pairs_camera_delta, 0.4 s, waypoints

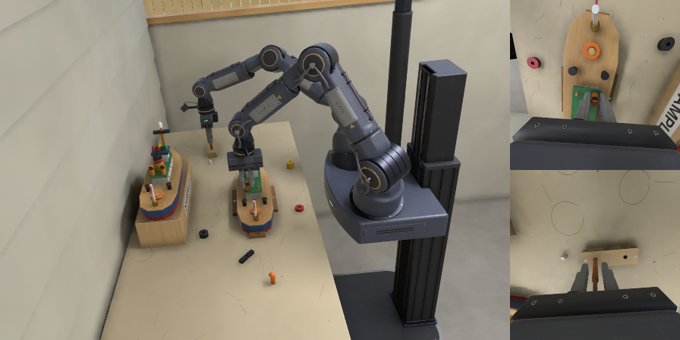R -188 -133 1898, 8 86 50, -5 -50 86, 24. L -25 46 1510, 7 83 56, -99 12 -5, 16. Base. Camera 914, -8 -86 -51

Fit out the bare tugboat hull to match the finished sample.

R: position x=+0 y=+0 z=+0 rotation rx=+0.2 ry=-0.7 rz=-0.2 grip=-24 | L: position x=+0 y=+1 z=+0 rotation rx=-0.1 ry=+0.0 rz=+0.0 grip=+15 | base forward=+0 left=+0 turn_left=+0.0
